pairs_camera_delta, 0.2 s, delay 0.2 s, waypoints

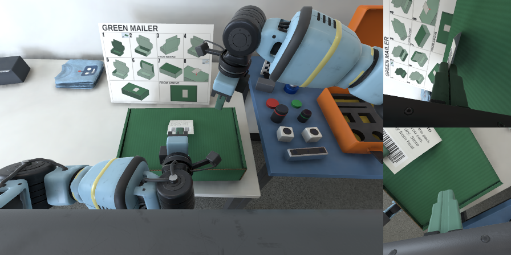R 78 -64 527, -11 57 82, 38 -73 56, 0. L -34 15 538, -2 -54 84, 0 84 54, 0. Base. Head 0 54. Camera 1377, 0 -58 -81

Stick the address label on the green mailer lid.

R: position x=-40 y=-2 z=+14 rotation rx=+0.5 ry=-2.0 rz=-5.3 | L: position x=+0 y=+8 z=+4 | base forward=+0 left=+0 turn_left=+0.0 | head pan=+0.0 tilt=-0.2
